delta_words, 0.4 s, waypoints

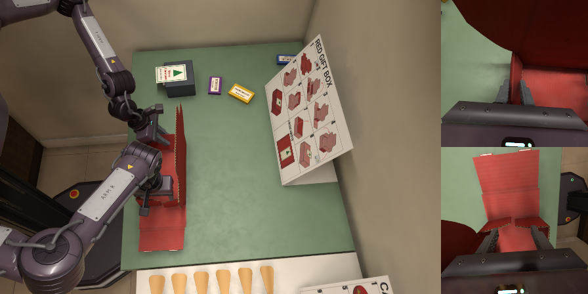R -197 975 320, -1 100 -1, -100 -1 -3, 68. L -194 998 536, 49 87 -3, 2 -4 -100, 21. Base. Camera 1055, 0 89 45, 100 0 0

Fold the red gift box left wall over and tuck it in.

R left 2 down 16 near 1 tipleft 1 open 3 L left 1 down 27 away 4 tipaway 3 ccw 1 tipleft 1 close 12 B500500500
